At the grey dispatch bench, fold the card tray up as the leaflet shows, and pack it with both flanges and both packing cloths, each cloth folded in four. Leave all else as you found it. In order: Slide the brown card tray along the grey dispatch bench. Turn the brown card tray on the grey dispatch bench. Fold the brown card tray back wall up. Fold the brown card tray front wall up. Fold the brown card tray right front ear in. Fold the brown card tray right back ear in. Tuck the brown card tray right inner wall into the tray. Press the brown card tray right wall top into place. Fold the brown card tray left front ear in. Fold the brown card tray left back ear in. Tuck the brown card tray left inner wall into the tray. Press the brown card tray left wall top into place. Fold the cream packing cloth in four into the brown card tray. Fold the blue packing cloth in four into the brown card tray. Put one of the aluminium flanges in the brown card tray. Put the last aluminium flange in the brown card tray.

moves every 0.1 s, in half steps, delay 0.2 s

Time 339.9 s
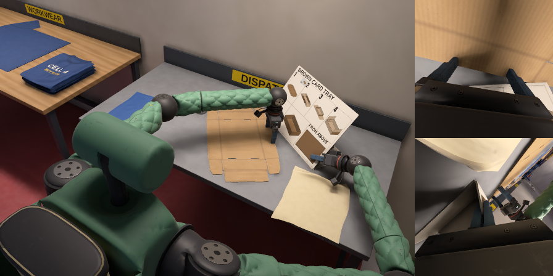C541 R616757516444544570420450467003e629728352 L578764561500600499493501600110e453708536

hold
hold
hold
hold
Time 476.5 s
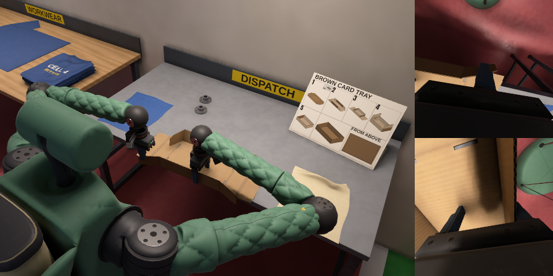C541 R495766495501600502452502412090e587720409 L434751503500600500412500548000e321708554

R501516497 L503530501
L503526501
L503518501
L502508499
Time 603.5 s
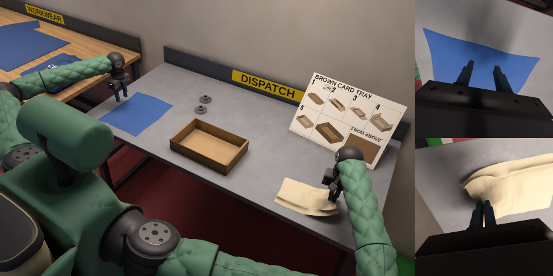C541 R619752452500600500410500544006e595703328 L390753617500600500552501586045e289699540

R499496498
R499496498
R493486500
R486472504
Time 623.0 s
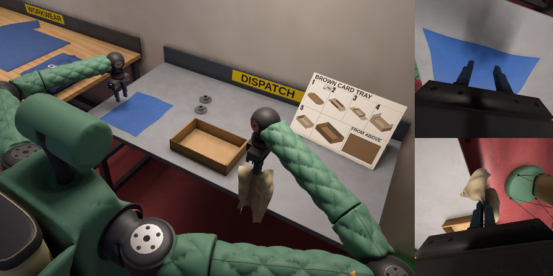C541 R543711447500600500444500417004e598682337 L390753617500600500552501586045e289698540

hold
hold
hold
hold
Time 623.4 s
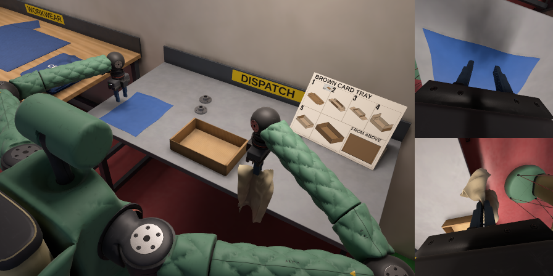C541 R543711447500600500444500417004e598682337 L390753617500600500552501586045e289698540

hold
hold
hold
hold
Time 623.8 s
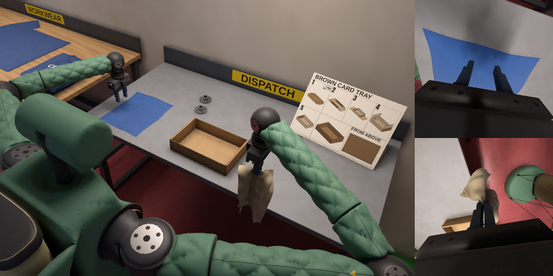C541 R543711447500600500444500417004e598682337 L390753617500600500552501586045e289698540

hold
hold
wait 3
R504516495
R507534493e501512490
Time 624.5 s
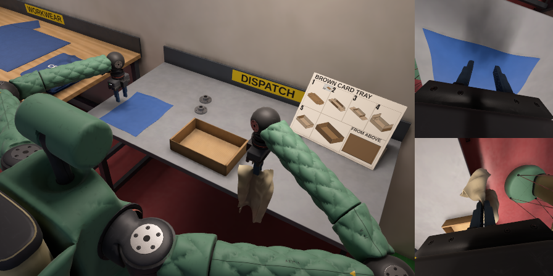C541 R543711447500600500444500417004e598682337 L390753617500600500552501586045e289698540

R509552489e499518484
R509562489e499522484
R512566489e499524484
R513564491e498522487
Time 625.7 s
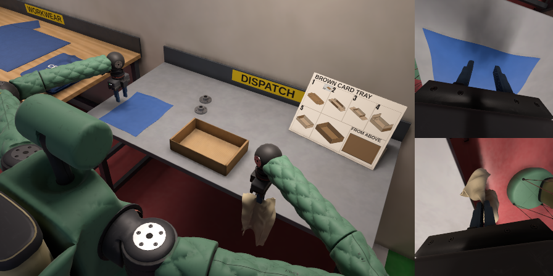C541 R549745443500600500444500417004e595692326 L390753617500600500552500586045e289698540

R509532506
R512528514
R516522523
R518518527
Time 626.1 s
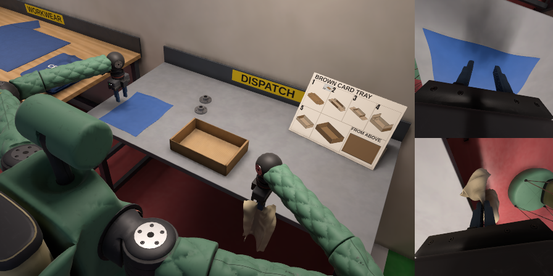C541 R551755444500600500444500417004e595694326 L390753617500600500552500586045e289698540

R519512528
R521508527
R522504529
R522502529
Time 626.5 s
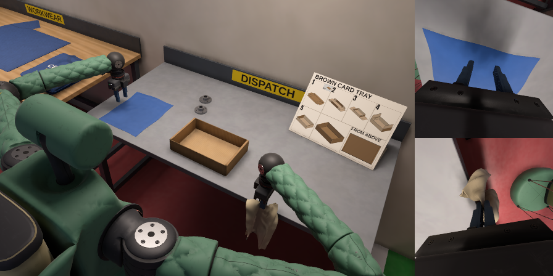C541 R555759450500600500444500417004e596696331 L390753617500600500552501586045e289698540

R521502532
R522502533e507498539
R523500535
R525498534
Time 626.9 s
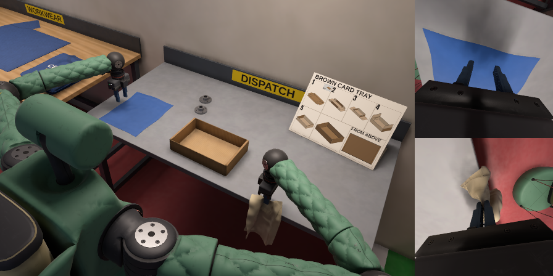C541 R559760457500600500444500417004e597697336 L390753617500600500552501586045e289698540

R525498534
R525498534
R526498538
R526498538
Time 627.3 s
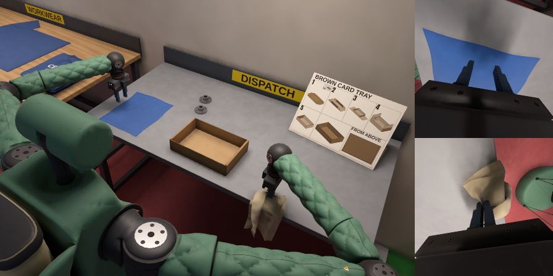C541 R565761464500600500444500417004e598697343 L390753617500600500552501586045e289698540

R527498537
R528498539502498499500
R530496540
R528496542
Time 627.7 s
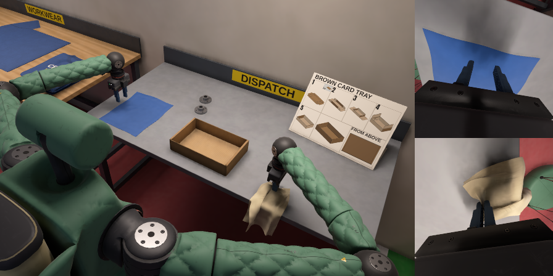C541 R570761473500600500444500417004e599698350 L390753617500600500552501586045e289698540

R528496542e501500548
R530496540e501496548
R530496540
R528496539
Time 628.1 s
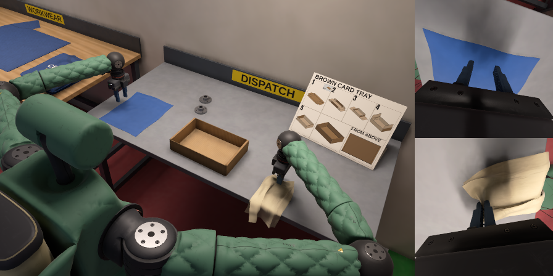C541 R576761482500600500445500417004e599698358 L390753617500600500552501586045e289698540

R528494542
R530498540
R528498539
R528496539
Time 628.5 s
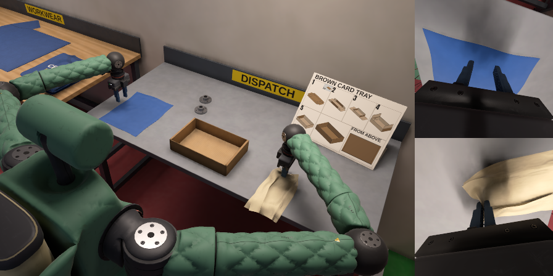C541 R583760492500600500445500417004e599698366 L390753617500600500552500586045e289699540

R527496540
R528496539e493500555
R527496537
R525496534
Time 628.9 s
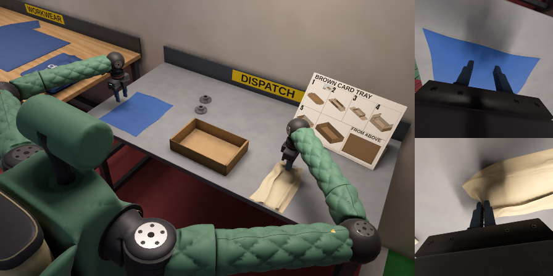C541 R589760501500600500445500417004e599699374 L390753617500600500552501586045e289699540

R518498527
R514496517
R508496509
hold
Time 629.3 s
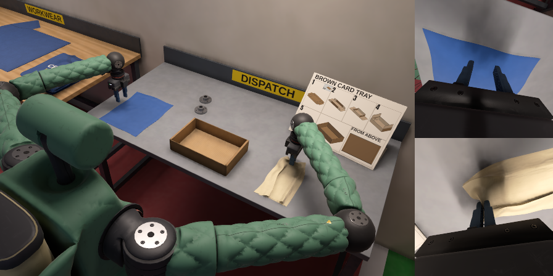C541 R594760509500600500445500417004e598698381 L390753617500600499552501586045e289698540

hold
hold
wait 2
R501498497
hold
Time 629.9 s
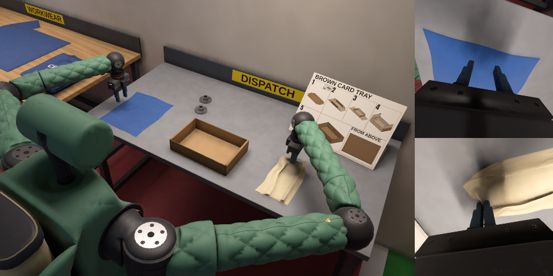C541 R595760510501600500445501417004e597698383 L390753617500600500552501586045e289698540

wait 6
R503506501
R505514504
R506518506
R506516506
R505514504
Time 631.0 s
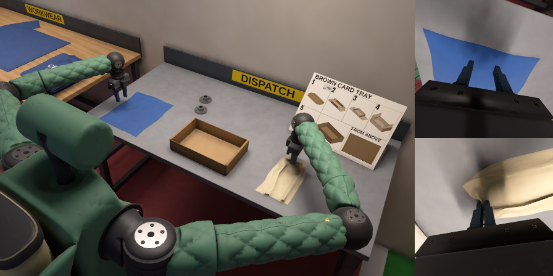C541 R595762511501600500445500417004e597699383 L390753617500600500552500586045e289698540

R504510502501500502512
R504504502
R503500505500500500528
R506498508
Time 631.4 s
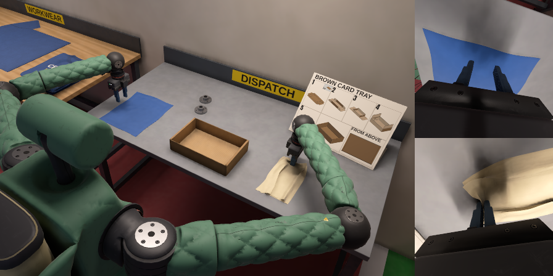C541 R596765512500600500445500417004e597701385 L390753617500600500552501586045e289698540

R507498510500500500512
R507496507
R505498504
R503498501
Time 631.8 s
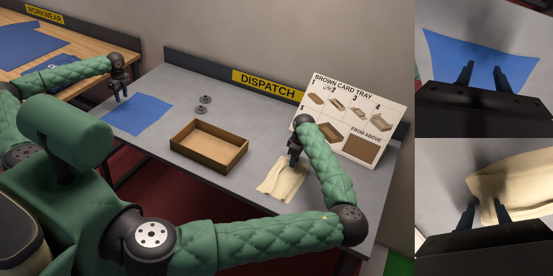C541 R598765514500600500445500417044e596701387 L390753617500600499552501586045e289698540

R502498499
hold
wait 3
R501490497e497494517 L514478486500502500500
R501482497 L532458472502504499500
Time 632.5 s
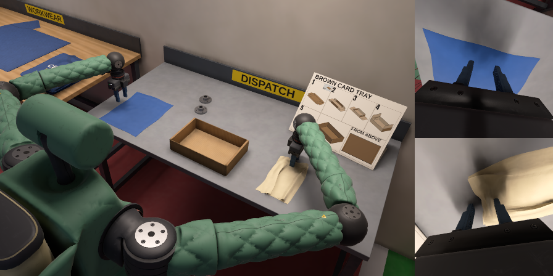C541 R598766515500600500445500417044e596701388 L390753617500600500552501586045e289698540

R499472496 L551440458503506501500
R499468491 L564436448500506500500
R495464482501500502500 L571450440500504500500
R490466471502500503500 L570470439500502500500e540498524
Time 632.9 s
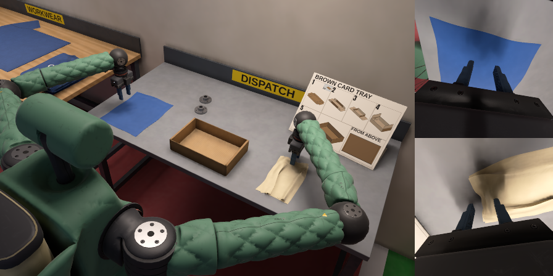C541 R598762515500600500445500417044e596699387 L398744611500600500554500584045e291697541

R485466460503500505500 L575480433e547500526
R483470453504500507500 L574484431499500498500e549500527
R482480452503500505500 L576488427
R483488453503500505500 L580488425498500497500
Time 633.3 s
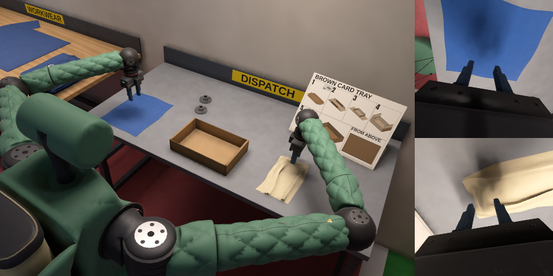C541 R596755508498600502445500417044e598697381 L413739598500600500555500583045e297696545

R485492457503500505500 L580490425
R484494455503500505500 L579490423498500497500
R485496452503500505500 L580490422498500497500e567508528
R484496451503500505500 L582490421498500497500e569502528
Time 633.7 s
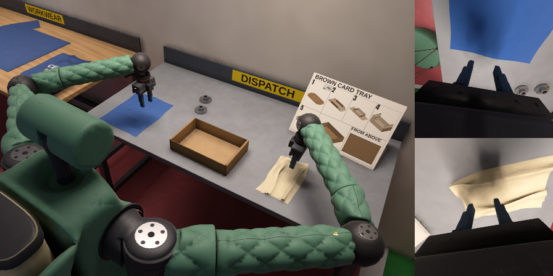C541 R592753499494600505444501417044e599697370 L430737582502600499555500583045e306696549

R484494451503500505500e501502458 L582492421498500497500
R482496452503500505500e500498461 L580494422497500495500
R482492455505500504500 L580494422
R480496453503500505500 L580498422498500497500
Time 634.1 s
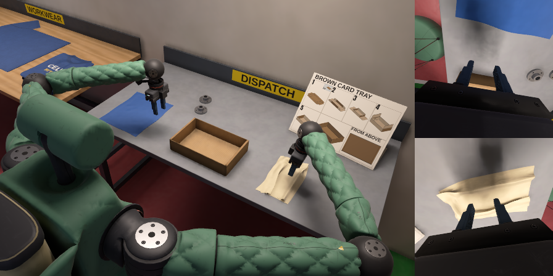C541 R589752489491599507445501417044e599697359 L448736565504600498555499583045e319697555

R480496453503500505500 L581496424497500495500
R480496456503500505500 L578496426
R477498455505500504500 L580498425498500497500e592508515
R477500458 L581498427498500497500
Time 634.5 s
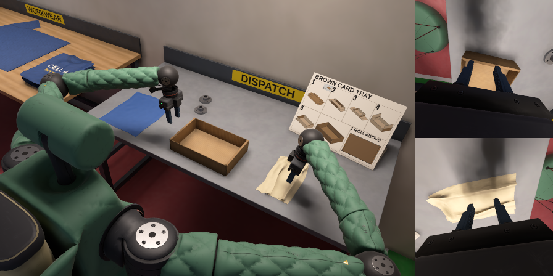C541 R585752479488599510444502417044e599697348 L466735549507600496555499583045e335699559

R475506459502500503500 L579498428498502497500
R476510461503500505500 L577500429498502497500
R477514462505500504500 L579500428498500497500e598512502
R479516466 L581500427498500497500e600510498
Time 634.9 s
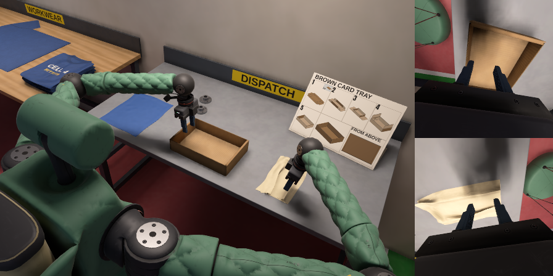C541 R581754470485598513444502417044e598697338 L483735533508600495556500583045e354700562

R482512473501500502500 L580500429497500495500e599508494
R485508481501500502500 L580502429
R491502489 L579502430498500497500
L579502430498500497500
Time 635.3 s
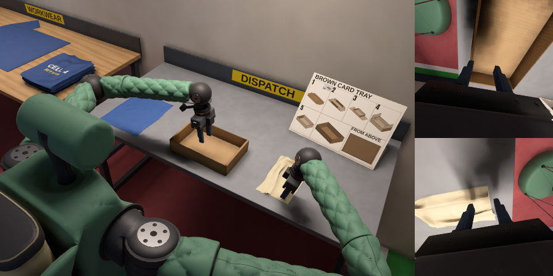C541 R577757463484597515444503417044e596697329 L501736518511599493555500583045e375701561

L580502432497500495500
L580502432498500494500e594510475
L581504434498500494500e598506470
L579508435498500494500e590510469
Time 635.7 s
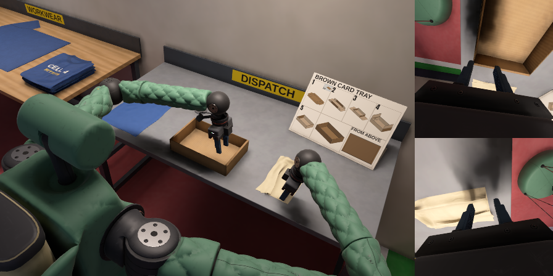C541 R577758462483597515444503417044e596697328 L519737503513599491556500583045e395703558

L584518432498500494500
L584524434498500494500
L580532437498500494500
L576538442498498494500
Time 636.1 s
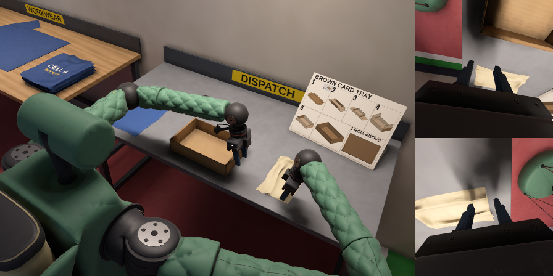C541 R577757462483597515444503417044e596697328 L537741489516598490556499583045e415704551

L565546449499498496500
L553550457e555530463
L538544470e545520470
L525536481
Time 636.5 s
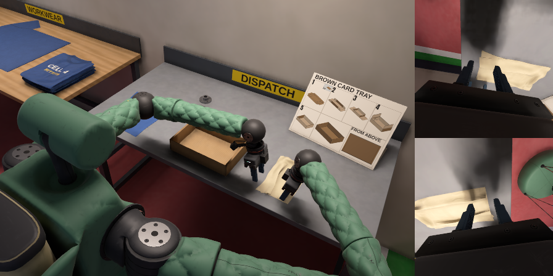C541 R577758462483597515444503417044e596697328 L555752476519598489555499584045e433711541

L511520491
hold
L497496499
hold
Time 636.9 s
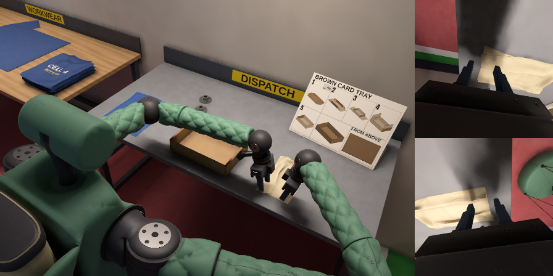C541 R577757463483597515444503417044e596697328 L559757473519598489555498584045e437713538

R497498499
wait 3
R496496501
R494496502
R495496503
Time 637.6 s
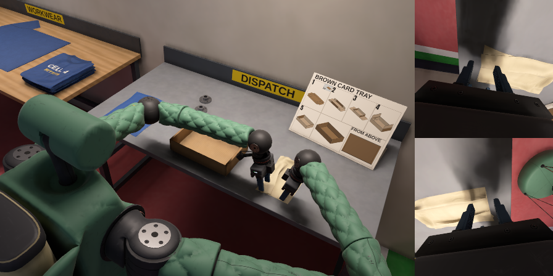C541 R577758462483597515444503417044e596697328 L559757473519598489555498584045e437713538

hold
R497496499
hold
R497498499 L498500501
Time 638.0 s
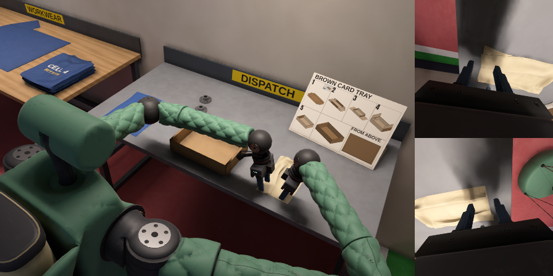C541 R576758463483597515444503417044e596697329 L559757473519598489555498584045e437713538

R497508507 L502508503
R496516512 L503516505
R498520511 L502522503
R500520507 L501522502
R501514502 L502516499
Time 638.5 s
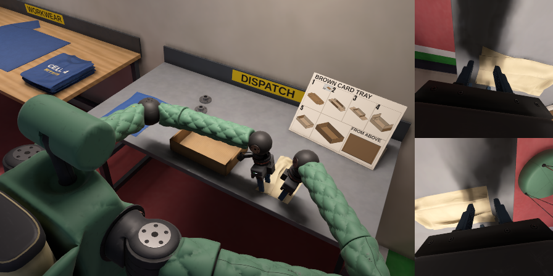C541 R576760465483597515444503417044e596698330 L559760474519598489555498584045e437714538

R502510496 L501512497
R504508495 L499508498
R504506495 L497504499
hold
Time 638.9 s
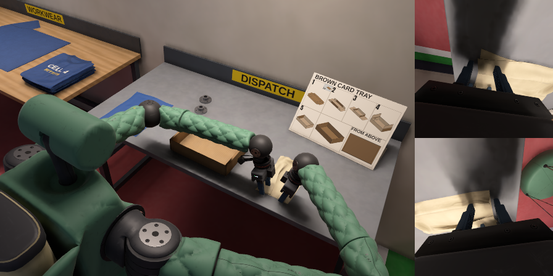C541 R577764465483597515444503417044e596700331 L560764474519598489555498584045e437717537

hold
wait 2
R497500499 L497500499
R497502499 L499502498
R496502501 L499502498
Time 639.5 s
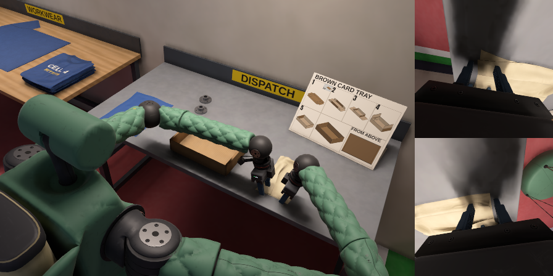C541 R578765464483597515444503417044e596700330 L560765474519598489555498584045e437717537

R496502501 L499502498
R496504501 L499504498
L499504498
hold
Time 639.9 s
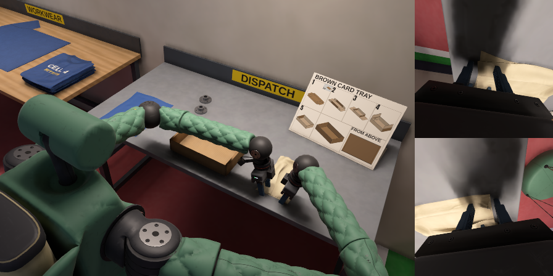C541 R578766465483597515444504417044e596700331 L560766474519598489555498584045e437718537

hold
R497504499499500498500 L496504501501502502500
R497504499498500497500 L492504503
R497504499498500497500 L489504505501500504500
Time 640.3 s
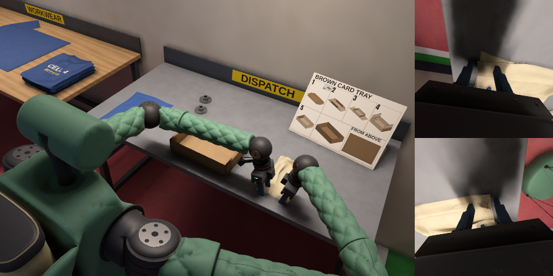C541 R578766465484597515444504417044e596700331 L560766474519598490555498584045e437718537

R499504498497500495500 L486504507503498508500
R499502498496500493500 L486506507503500508500
R499502498496500493500 L486504507503500508500
R499504498497500495500 L484504508503500508500
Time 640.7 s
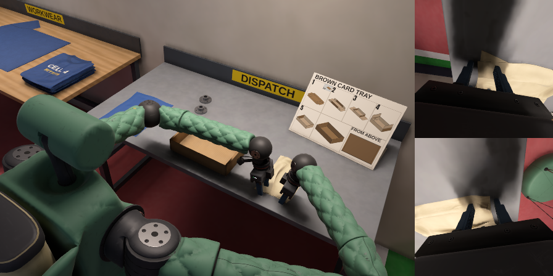C541 R577766465487598513444504417044e596700332 L559766475516598492555497583045e437717537

R501504497497500495500 L486506507503498508500
R501502497497500495500 L487504506
L489504505501500504500
hold
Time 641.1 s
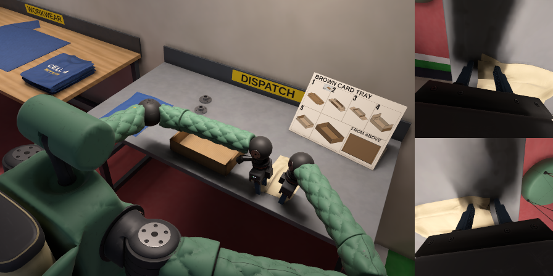C541 R577766465491599511445504417044e597700334 L557766476513599495555497583045e437715537

hold
R501502497499502498494 L496504501501498502493
R502502499 L495504503
R503502501497500499488 L496504508498500501487
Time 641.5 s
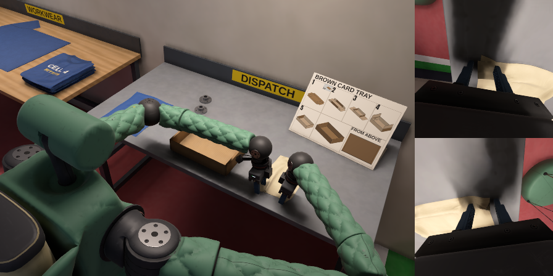C541 R578766465491599510445504417044e597700334 L556766477512599495556498583045e437715538

R502502503 L496504508498500501500
R503504505498500501493 L496504508499498503493
R503504505 L497504509
R502504503499500498495 L498506508498500501494
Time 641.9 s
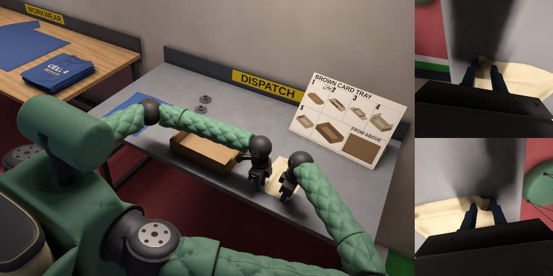C541 R578766465491599509444503417025e597700335 L556766478512599495556497583026e437715538

R505504504 L501506509
R505504504498500501494 L500506507500500500494
R503504505 L500504507
R503504505500502500493 L500504507500500500493
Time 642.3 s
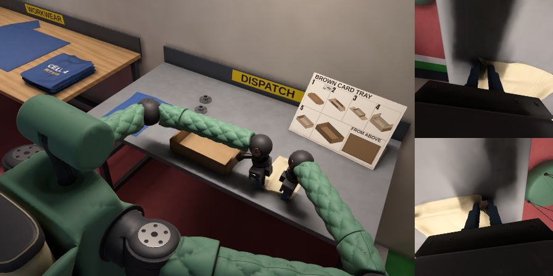C541 R579766467491599509445503417014e597701336 L557766480511599495556498583014e437715538

R505504504499502498493 L500504507500500500493
R504504502499500498495 L499506506
R502504503500500500495 L500504507
R503504505500500500495 L501504509
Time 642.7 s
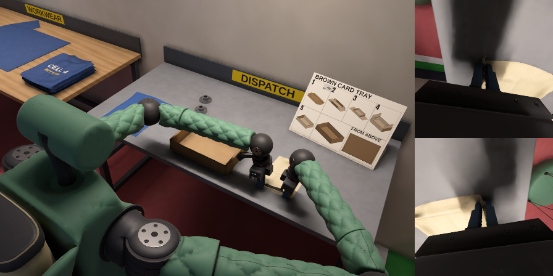C541 R580766468491599509444503417010e597701338 L557766481512599495556498583009e437715538

hold
hold
hold
R502500499 L497500502
